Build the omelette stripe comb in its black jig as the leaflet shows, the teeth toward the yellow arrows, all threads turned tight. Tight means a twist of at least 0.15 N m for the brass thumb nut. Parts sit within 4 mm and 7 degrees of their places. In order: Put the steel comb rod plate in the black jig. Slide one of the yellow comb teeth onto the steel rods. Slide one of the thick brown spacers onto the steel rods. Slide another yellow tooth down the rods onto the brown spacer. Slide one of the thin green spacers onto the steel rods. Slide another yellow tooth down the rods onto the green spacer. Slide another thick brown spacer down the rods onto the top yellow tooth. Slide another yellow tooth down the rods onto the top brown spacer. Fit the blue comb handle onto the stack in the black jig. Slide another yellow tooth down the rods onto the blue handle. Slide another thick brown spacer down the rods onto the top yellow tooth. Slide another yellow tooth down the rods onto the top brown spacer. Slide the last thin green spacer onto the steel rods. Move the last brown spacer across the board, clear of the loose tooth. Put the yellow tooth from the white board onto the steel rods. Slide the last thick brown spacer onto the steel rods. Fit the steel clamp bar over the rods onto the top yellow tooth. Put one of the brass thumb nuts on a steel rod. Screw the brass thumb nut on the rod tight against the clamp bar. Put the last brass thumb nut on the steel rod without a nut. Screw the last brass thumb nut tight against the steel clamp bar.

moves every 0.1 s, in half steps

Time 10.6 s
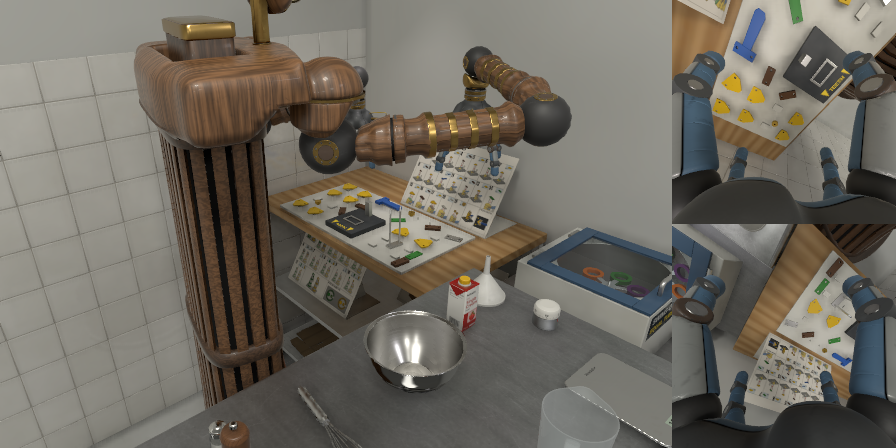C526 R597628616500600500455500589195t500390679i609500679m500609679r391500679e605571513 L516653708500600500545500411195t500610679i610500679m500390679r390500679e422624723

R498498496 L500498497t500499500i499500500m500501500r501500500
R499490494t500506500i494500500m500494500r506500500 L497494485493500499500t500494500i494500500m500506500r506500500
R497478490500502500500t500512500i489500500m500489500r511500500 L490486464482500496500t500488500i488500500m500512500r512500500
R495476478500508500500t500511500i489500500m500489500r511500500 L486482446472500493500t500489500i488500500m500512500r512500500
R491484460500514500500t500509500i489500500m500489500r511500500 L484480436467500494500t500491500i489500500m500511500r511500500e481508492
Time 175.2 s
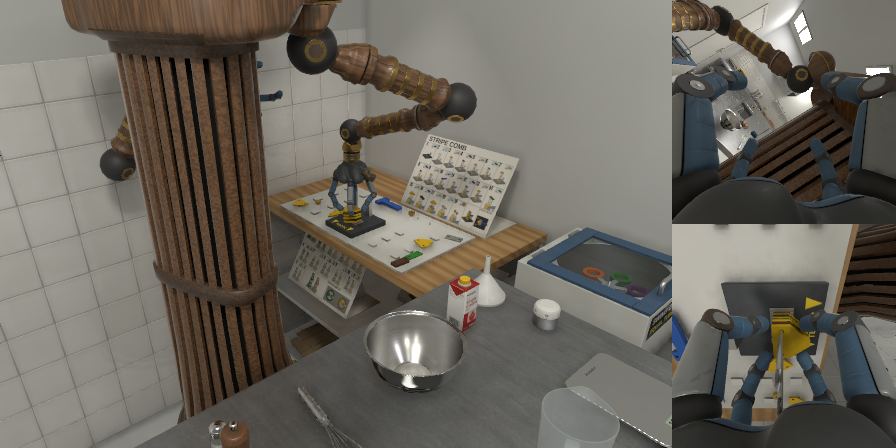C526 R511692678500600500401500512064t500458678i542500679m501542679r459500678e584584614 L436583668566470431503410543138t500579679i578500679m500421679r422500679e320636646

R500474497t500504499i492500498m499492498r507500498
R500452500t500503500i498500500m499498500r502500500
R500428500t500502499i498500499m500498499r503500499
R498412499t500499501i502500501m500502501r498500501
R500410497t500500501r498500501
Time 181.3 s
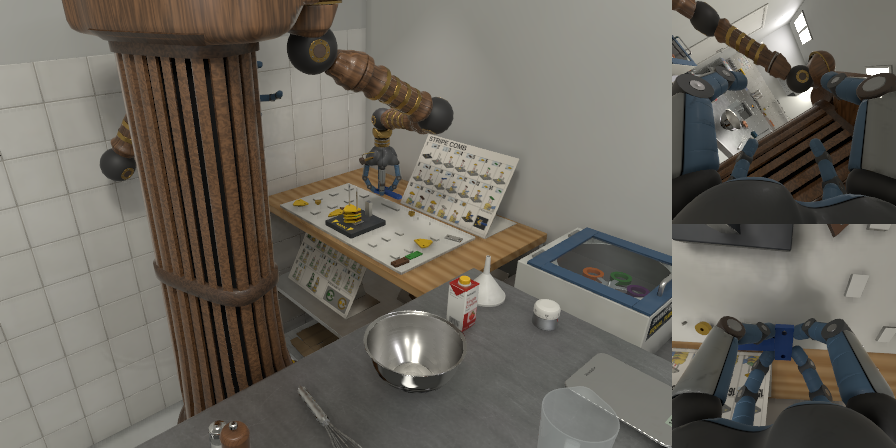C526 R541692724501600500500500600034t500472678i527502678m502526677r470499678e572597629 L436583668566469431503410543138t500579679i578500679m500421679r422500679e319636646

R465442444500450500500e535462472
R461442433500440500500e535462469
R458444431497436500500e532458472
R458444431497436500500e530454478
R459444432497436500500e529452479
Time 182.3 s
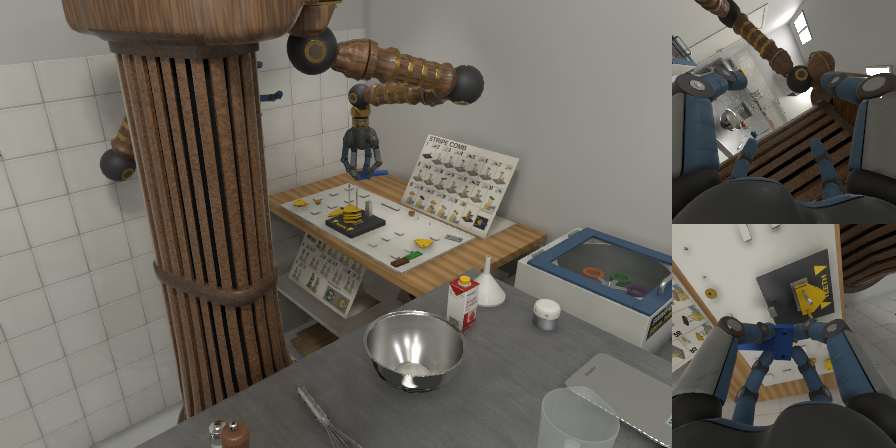C526 R519664688501600501408500538034t500472678i527502678m502526677r470499678e588573615 L436583668566470431503410543138t500579679i578500679m500421679r422500679e320636646

R463484440497444500500i493491496m492496498r514503494
R468494450497452500500
R477506464499468502500
R488514480499484502500
R495514491
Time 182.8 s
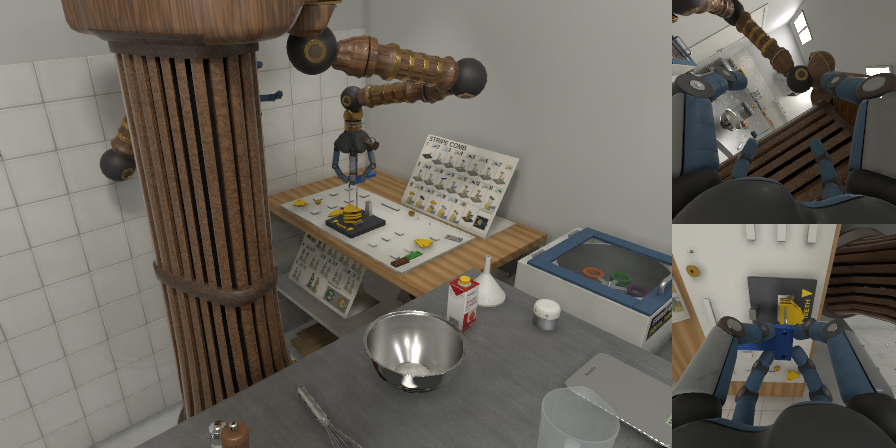C526 R513664679501600500400501508034t500472678i527502677m502526677r470499678e590568614 L436583668566470431503410543138t500579679i578500679m500421679r422500679e320636646

R497508498499498502500
R498502499
hold
hold
R498500496501500498500
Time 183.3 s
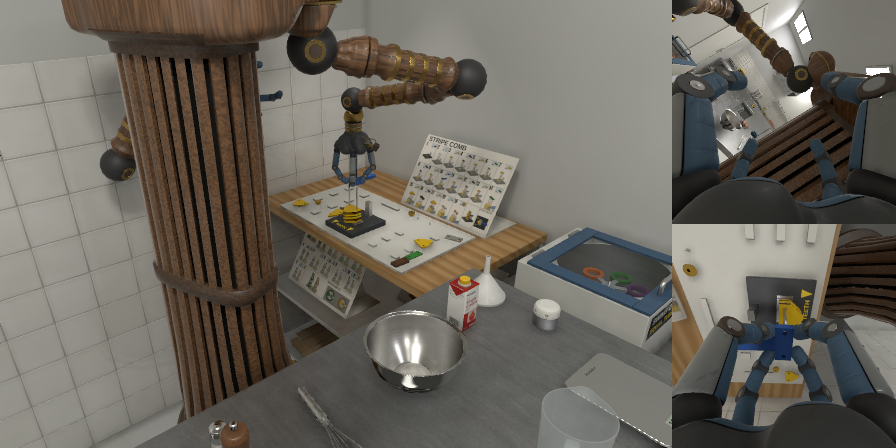C526 R513666678500600500400500507034t500472678i527502677m502526677r470499678e589568614 L436583668566470431503410543138t500579679i578500679m500421679r422500679e320636646

R498506496
R497508495
R498510496
R500510497
R500508497t500510495i493491497
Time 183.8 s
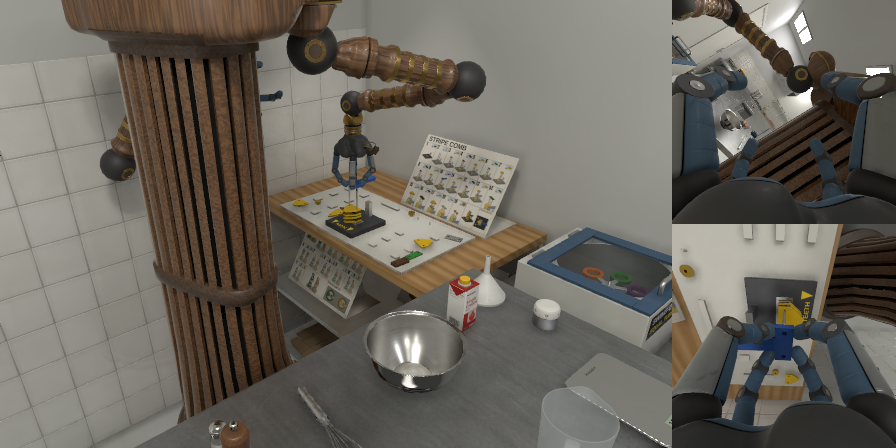C526 R512668678500600500400500507034t500472678i527502677m502526677r470499678e589570614 L436583668566470431503410543138t500579679i578500679m500421679r422500679e320636646

R498508499
R498508499
R500508497
hold
hold
hold
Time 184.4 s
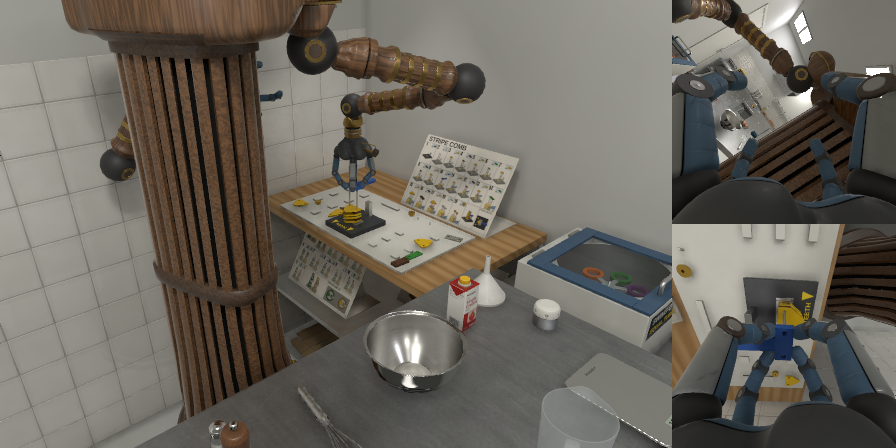C526 R512670678500600500400500507034t500472678i527503677m502526677r470499678e589571614 L436583668566470431503410543138t500579679i578500679m500421679r422500679e320636646

R498518499
R498540499
R498558499
R498564499
R500554497
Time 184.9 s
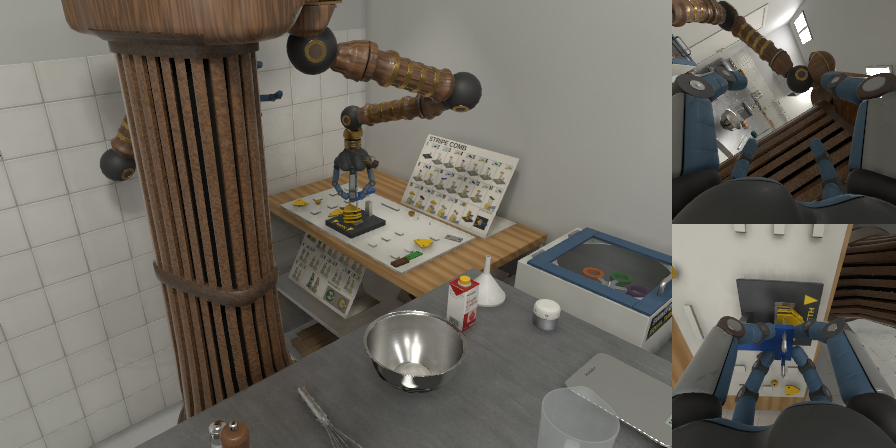C526 R512682678500600500400500506034t500472678i527502677m502526677r470499678e586578614 L436583668566470431503410543138t500579679i578500679m500421679r422500679e320636646

R500536497t500507497i495496498m496497499r511502495
R498520499t500502499i498498500m498499500r504501499
R500508497t500499500i501500500m500501500r499500500
R500502497t500499500i501499500r499500500
Rt500498500i502499500m499502500r498500500
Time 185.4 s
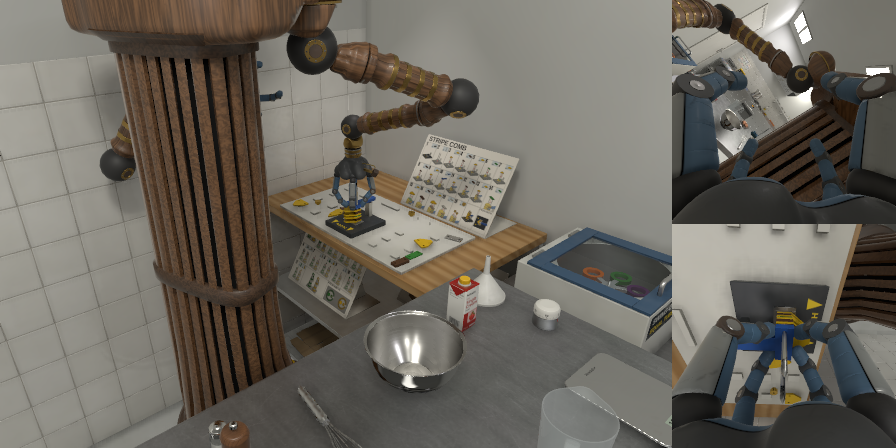C526 R512688678500600500400500507037t500471678i528504678m503527677r469499679e585582614 L436583668566470431503410543138t500579679i578500679m500421679r422500679e320636646

Rt500498500i503499500m499503500r498500500
Rt500494499i507498500m499507500r494500499
Rt500491500i511497501m499510501r490501500
Ri509498501m499509501r493501500
hold
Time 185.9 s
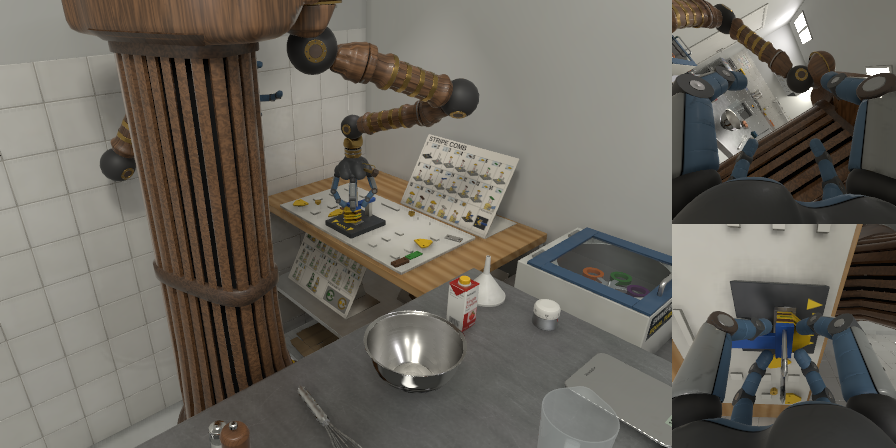C526 R512688678500600500400500507055t500462678i538501678m501536678r460500679e585582614 L436583668566470431503410543138t500579679i578500679m500421679r422500679e320636646

R498496499t500497500i503499500m499504501r499500500
R498480499t500496500i504499500m499505500r497500500
R500458497
R500432497m500503500
R498412499e518446504
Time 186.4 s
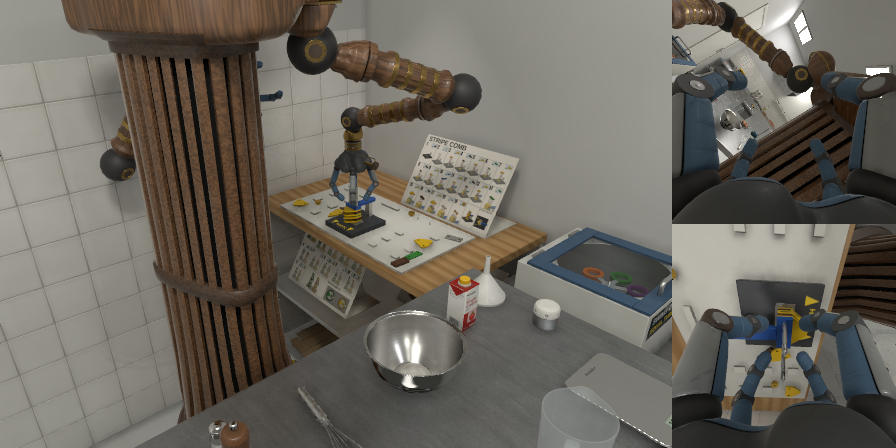C526 R512679678501600500400500507066t500457679i543500679m500542678r457500679e587577613 L436583668566469431503410543138t500579679i578500679m500421679r422500679e320636646

R504412495500496500500
R511426489500492500500
R531454474499480502500
R552480460499468502500
R565502449498464499500
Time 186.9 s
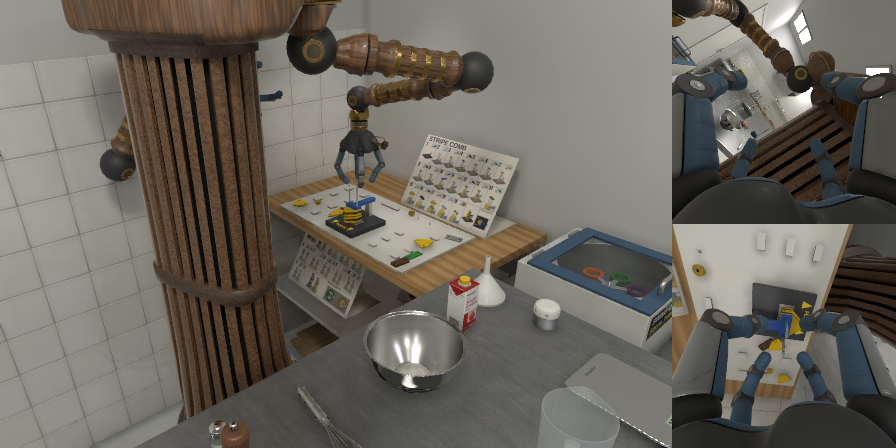C526 R519663673500600501400500492066t500457679i543500679m500543678r457500679e593562606 L436583668566469431503410543138t500579679i578500679m500421679r422500679e320636646

R568518449500462500500
R570532446500458500500
R574542444500456500500
R576546443500456500500
R576546443498456499500e506458451
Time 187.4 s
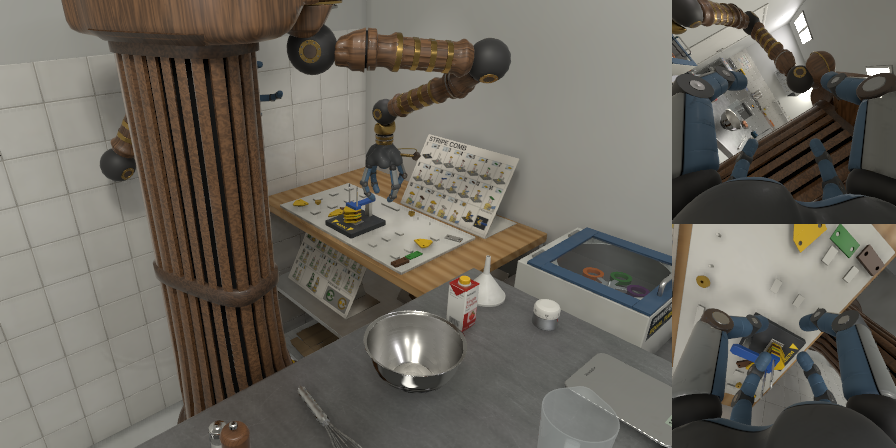C526 R540673658500600501412500453066t500457679i543500679m500543678r457500679e596551587 L436583667566470431503410543138t500579679i578500679m500421679r422500679e320636646

R576544443498456499500
R576544443500456500500e499480446
R576544443500456500500e493520415
R573544443501456498500e484548401
R565550449501462498500e481552417
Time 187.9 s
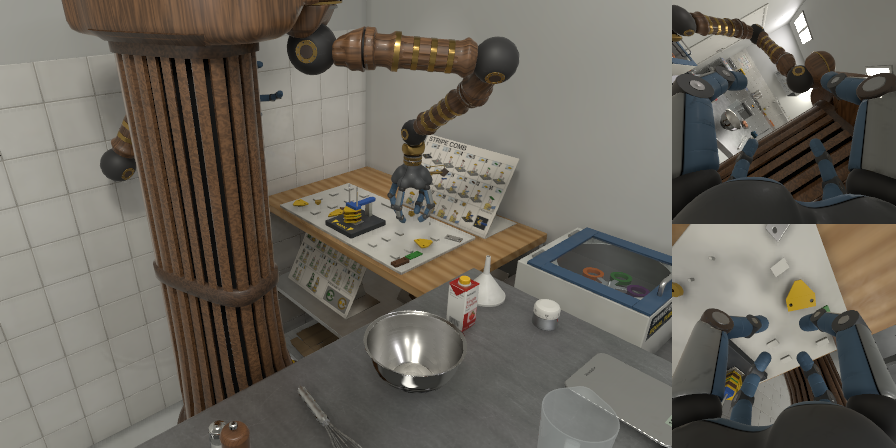C526 R561686643500600500440500420066t500457679i543500679m500543678r457500679e594551568 L436583668566470431503410543138t500579679i578500679m500421679r422500679e320636646

R552556460501468498500e479560433
R530550475501480498500e482556458
R511536489500492497500e486548476
R501520498e488540480
R497510500e488534486
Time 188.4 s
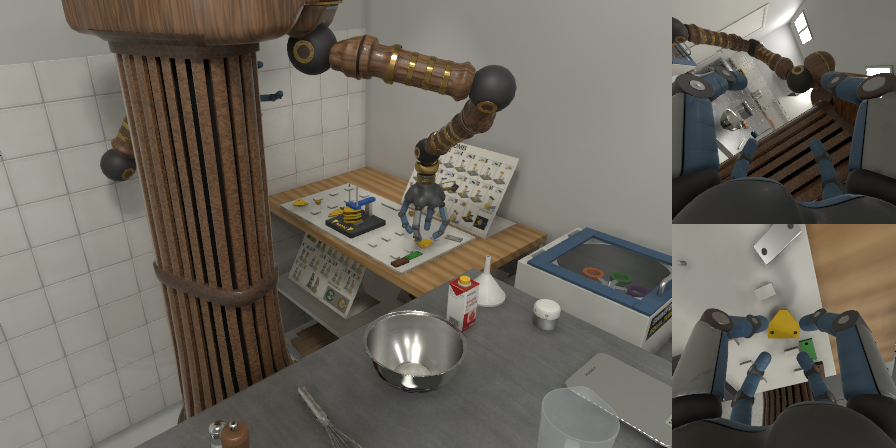C526 R569698637500600500454500411066t500457679i543500679m500543678r457500679e590564556 L436583668566470431503410543138t500579679i578500679m500421679r422500679e320636646

R496502499500500500500e493518489
R498498499
hold
hold
hold
hold
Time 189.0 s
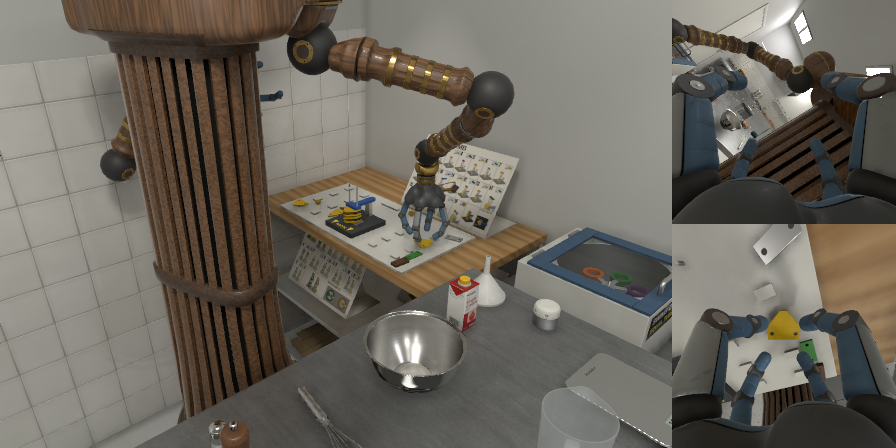C526 R569698637500600500454500411066t500457679i543500679m500543678r457500679e589567555 L436583668566470431503410543138t500579679i578500679m500421679r422500679e320636646

R496498499
R494498501
hold
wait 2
R497500500
R496504499
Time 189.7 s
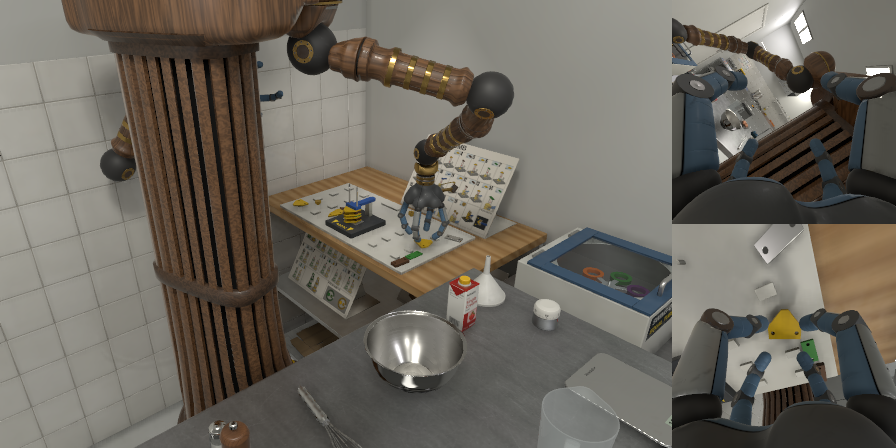C526 R569698637500600500454500411066t500457679i543500679m500543678r457500679e589567555 L436583667566470431503410543138t500579679i578500679m500421679r422500679e320636646

R493508499500498500500
R493508499
R496508499
R497510498
R498510499
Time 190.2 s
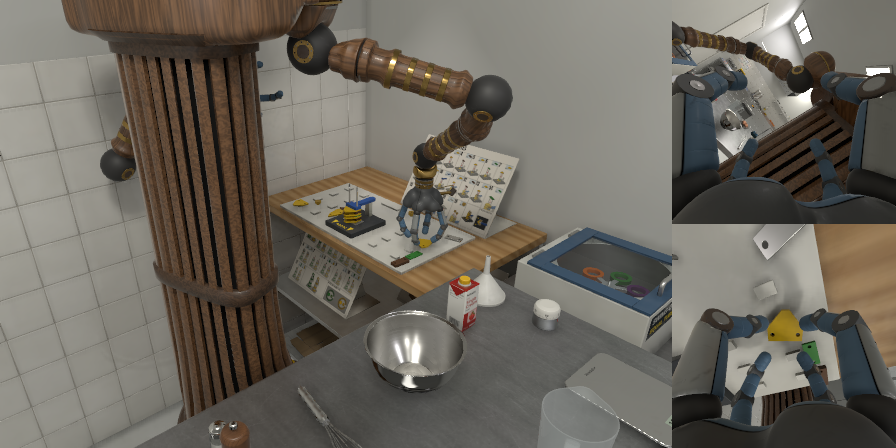C526 R568701637500600500454500411066t500457679i543500679m500543678r457500679e589569556 L436583667566470431503410543138t500579679i578500679m500421679r422500679e320636646

R497508500
R496508499
R496510499
R497510500
R498510499
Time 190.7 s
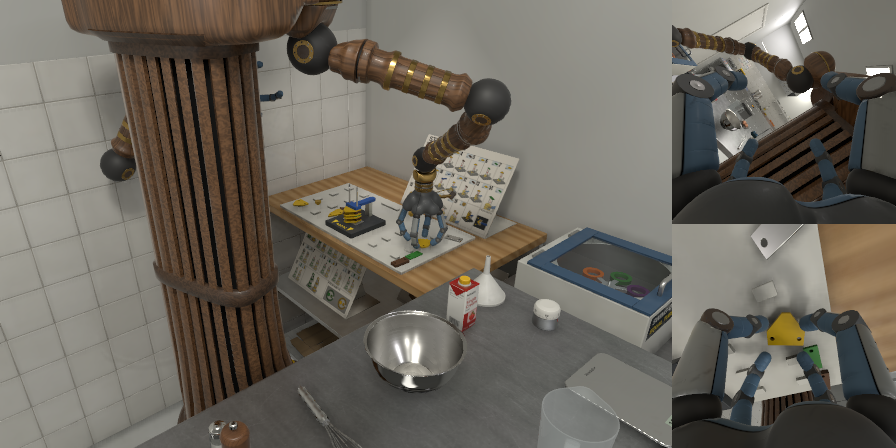C526 R568705637500600500454500411066t500457679i543500679m500543678r457500679e588571556 L436583667566470431503410543138t500579679i578500679m500421679r422500679e320636646

R498508499
hold
hold
R498502499498498499500i499500500r501500500
R498506499t500504500i495500500m500496500r505500500
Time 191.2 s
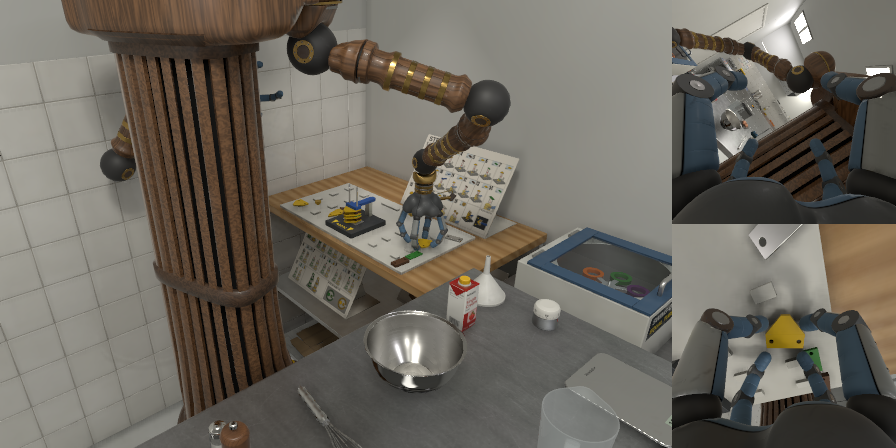C526 R568706637500600499455500411066t500457679i543500679m500542678r457500679e588572557 L436583667566470431503410543138t500579679i578500679m500421679r422500679e320636646

hold
R498500499501500498500t500504500i495500500r505500500
Rt500504500i495500500m500496500r505500500
R496498499t500504500i495500500r505500500
Rt500504500i495500500m500496500r505500500
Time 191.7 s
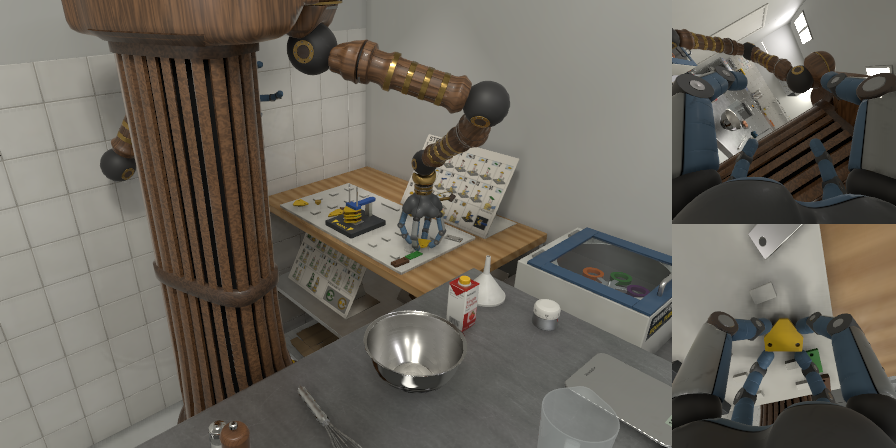C526 R568707637501600500455500411055t500463679i537500679m500537679r464500679e588573557 L436583667566470431503410543138t500579679i578500679m500421679r422500679e320636646

Rt500499500i500500499m500496500r500500499
Rt500502499i496500498m500497499r504500498
Rt500506497i491500496m500494497r508500496
Rt500507497i490500496m500493497r509499497
hold
R498498499t500506498m502494498r506498498
Ri491499497m503496498r505497498
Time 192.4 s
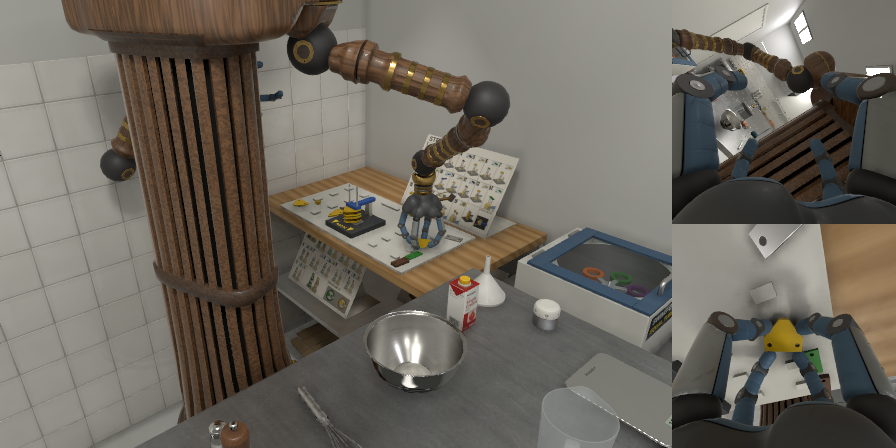C526 R568707637501600500455500411051t500463678i535500678m498534678r467501678e588573557 L436583667566470431503410543138t500579679i578500679m500421679r422500679e320636646

hold
hold
R497492500
R497486500
R498482499t500507498m503497500r504496499
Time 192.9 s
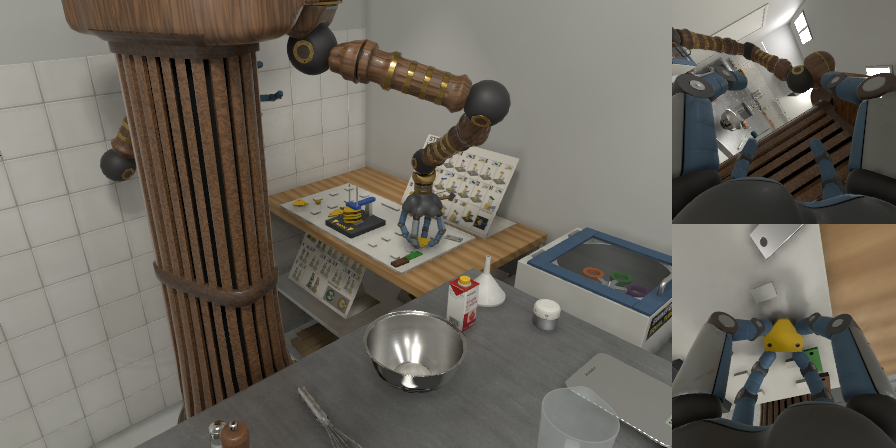C526 R568706637501600500455500411051t500463678i535500679m499534677r468501677e588572557 L436583667566470431503410543138t500579679i578500679m500421679r422500679e320636646

R498482499
R498482499m504496499
R496486499
R496492499
R498496499
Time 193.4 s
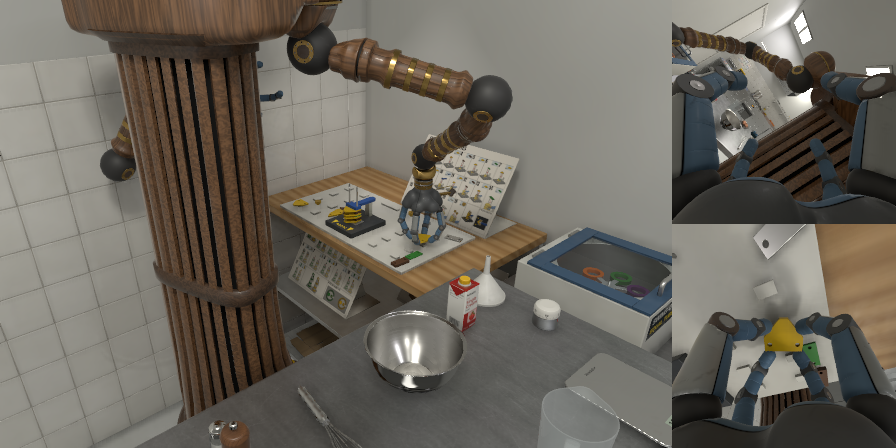C526 R568702637501600500455500411051t500463679i536500679m499534678r467501678e589569556 L436583667566470431503410543138t500579679i578500679m500421679r422500679e320636646

hold
hold
R494478501500502500500t500506497i490499496m505497498r504495498
R492458504500508500500
R481450511500524500500
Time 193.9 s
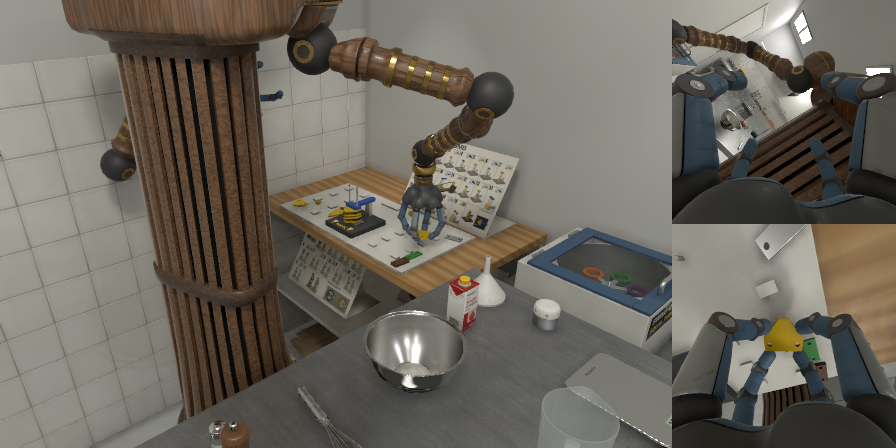C526 R568698637501600500453500412051t500463679i536500679m500534677r467501678e589567555 L436583667566470431503410543138t500579679i578500679m500421679r422500679e320636646

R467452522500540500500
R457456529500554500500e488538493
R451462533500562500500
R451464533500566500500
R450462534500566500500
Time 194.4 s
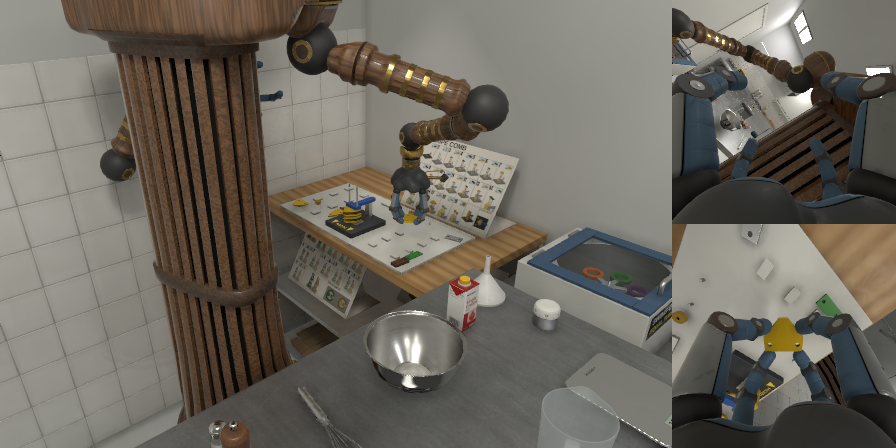C526 R557686645500600500415500447051t500463678i536500679m500534677r467501678e586576553 L436583667566470431503410543138t500579679i578500679m500421679r422500679e320636646

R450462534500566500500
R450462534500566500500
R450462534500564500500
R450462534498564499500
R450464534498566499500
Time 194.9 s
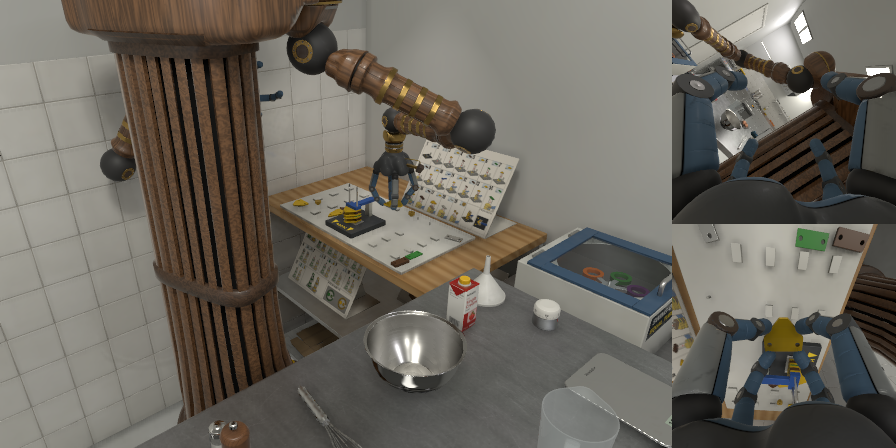C526 R544675654501600500400501508051t500463678i536500679m500534677r467501678e581591559 L436583667566470431503410543138t500579679i578500679m500421679r422500679e320636646

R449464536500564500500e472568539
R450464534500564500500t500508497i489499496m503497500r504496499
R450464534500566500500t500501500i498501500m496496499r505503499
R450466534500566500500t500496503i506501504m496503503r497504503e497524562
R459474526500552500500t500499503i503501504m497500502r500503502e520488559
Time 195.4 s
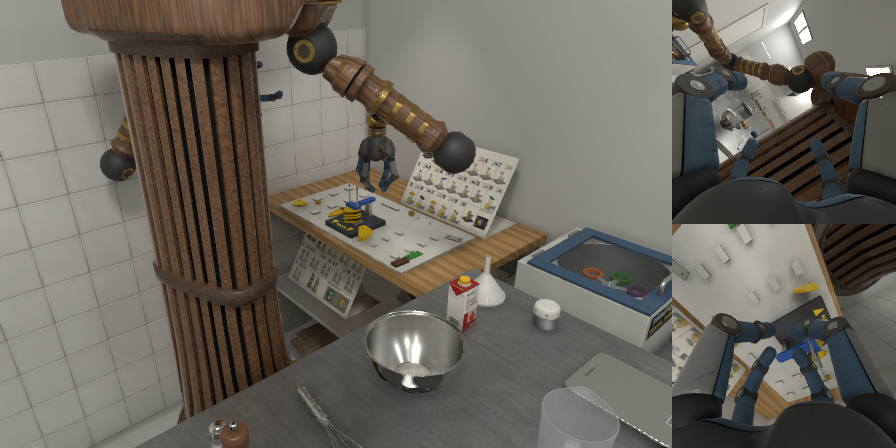C526 R530665664500600500425500566042t500469677i527500676m501530677r472499677e575606571 L436583667566470431503410543138t500579679i578500679m500421679r422500679e320636646

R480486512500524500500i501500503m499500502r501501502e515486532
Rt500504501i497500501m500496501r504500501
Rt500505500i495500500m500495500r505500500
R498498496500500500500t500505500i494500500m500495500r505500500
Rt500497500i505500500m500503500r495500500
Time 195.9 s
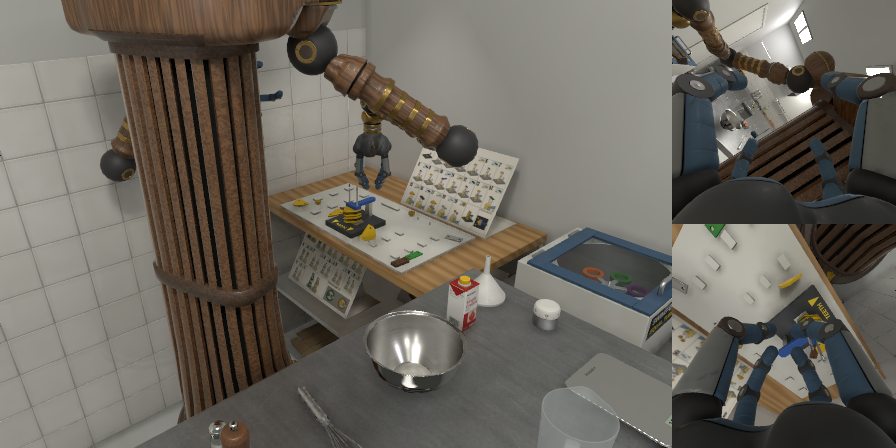C526 R528664666500600500433500574036t500473679i526500679m500528679r475500679e577604575 L436583667566470431503410543138t500579679i578500679m500421679r422500679e320636646

Rt500490500i512500500m500510500r488500500
Rt500484500i518500500m500516500r482500500
hold
Ri508500500
hold
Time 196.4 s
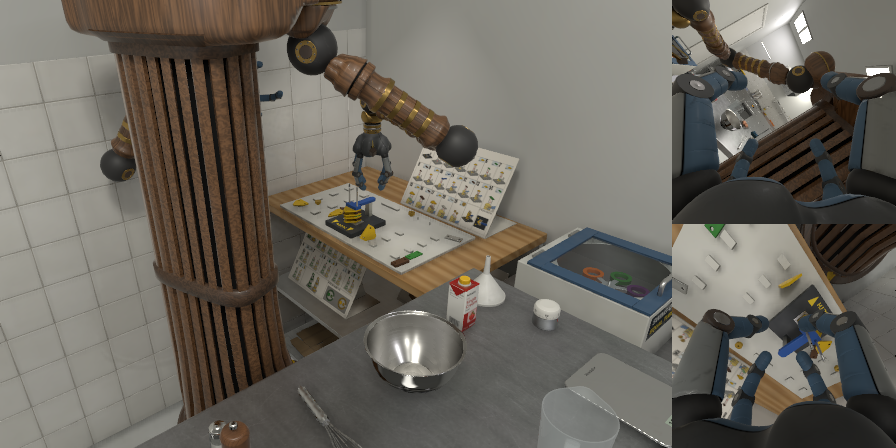C526 R528664666500600500433500574066t500457679i542500679m500542679r458500679e577604576 L436583668566470431503410543138t500579679i578500679m500421679r422500679e320636646

hold
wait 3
R500500497
hold
hold
R498496499
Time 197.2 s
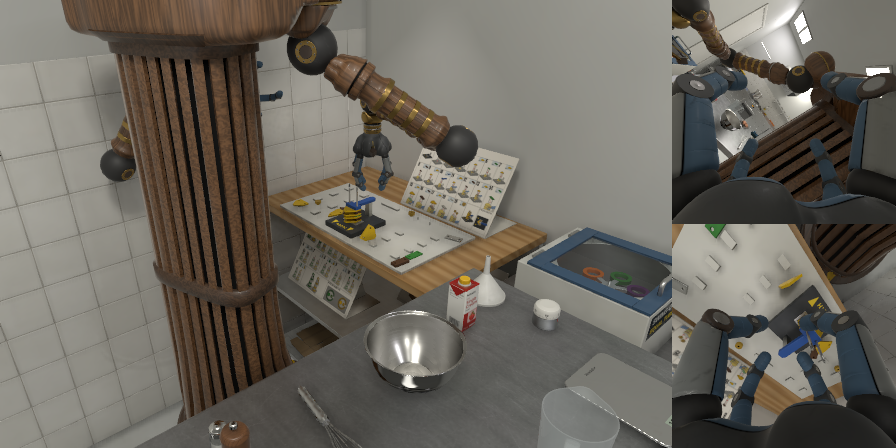C526 R528664666500600500432500574067t500457679i543500679m500543679r457500679e577604575 L436583668566470431503410543138t500579679i578500679m500421679r422500679e320636646

R495484503t500499500i502500500m500501500r499500500e518476516
R486472512e530460533
R465478528e515482558
R446492546500502500500r499500500e500506581
R430502560e503492606
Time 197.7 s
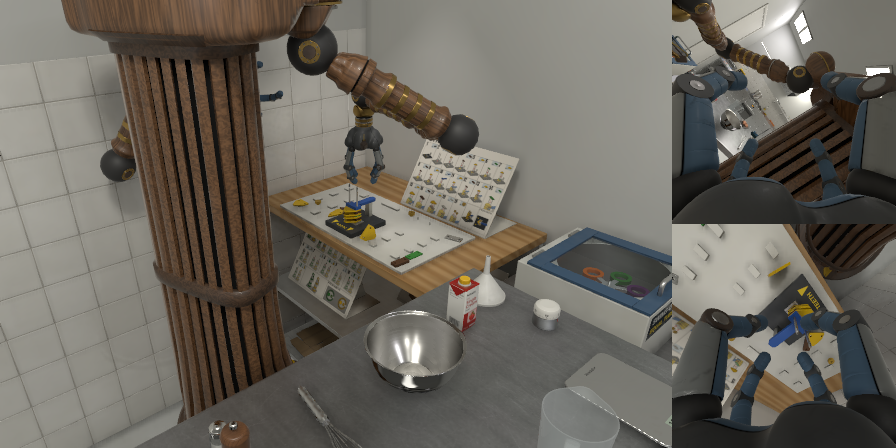C526 R519660674500600500433500574069t500456679i545500679m500544679r456500679e580600588 L436583667566470431503410543138t500579679i578500679m500421679r422500679e320637646

R422508566502502501500e494492615
R420508569502502501500e475512610
R420510567502502501500e460526603
R421516565503502500500e455526597
R421524565503502500500e450526590
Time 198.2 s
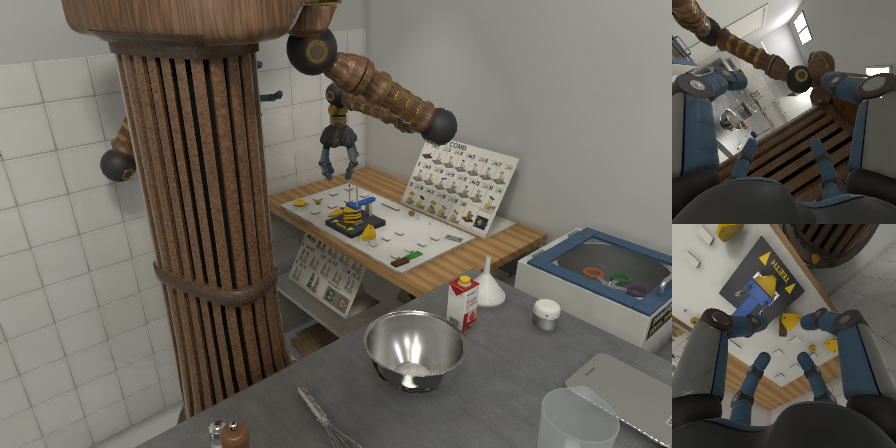C526 R498664693500600499435501576069t500456679i545500679m500544679r455500679e573603619 L436583668565469431503410543138t500579679i578500679m500421679r422500679e320637646

R425532563502502501500e447524580
R429542561
R432548561503502500500
R431550558
R431552558504502501500
